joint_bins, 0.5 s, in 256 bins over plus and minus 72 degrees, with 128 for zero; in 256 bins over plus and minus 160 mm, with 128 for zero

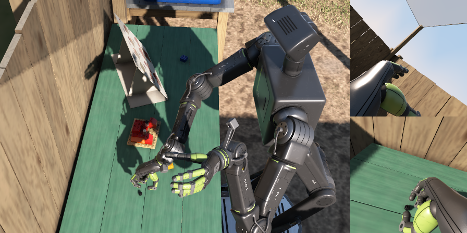R joints 57 -3 -90 64 18 -59 106, 533 147 50, 7 36 -93, 98 -21 -1, 13, tips 18 27 106, 17 67 108, 6 43 74, -10 40 66, -21 39 60. L joints 29 42 14 139 -14 -76 105, 433 446 622, 98 9 16, 14 -92 -35, 96, tips 15 12 123, 21 -106 124, 4 -106 125, -13 -107 122, -28 -104 102. Torso joints 455. Base. Camera 457 1074 1512, -3 -67 -74, -100 3 2

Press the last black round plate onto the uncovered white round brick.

126 126 128 123 127 133 127 36 128 128 128 128 128 128 128 128 128 128 128 128 128 128 128 128 128 128 128 128 128 128 255 128 128 128 128 128 128 128 128 128 128 128 128 128 128 128 128 128 128 128
